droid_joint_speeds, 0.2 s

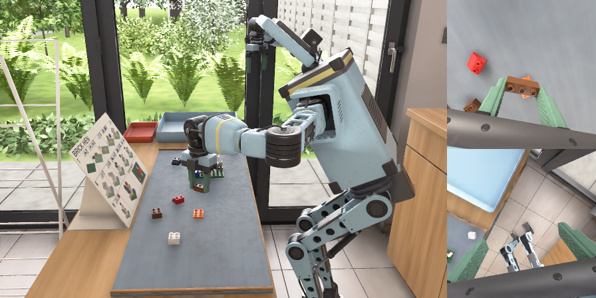R joints 153 55 -87 99 -67 115 -109, 459 -320 1111, 0 0 -100, -38 -93 0, 110. L joints 108 93 -78 115 90 -88 -78, 385 497 852, 0 0 -100, -98 18 0, 47. Torso joints 337. Base. Camera -136 1547 1446, 36 -86 -36, -92 -38 0

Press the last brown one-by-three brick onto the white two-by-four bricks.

[0.00, 0.00, 0.00, 0.00, 0.00, 0.00, 0.00, 0.00, 0.04, -0.48, 0.22, 0.25, 0.03, -0.28, 1.34, 0.66, 0.000, 0.000, 0.000, 0.00]
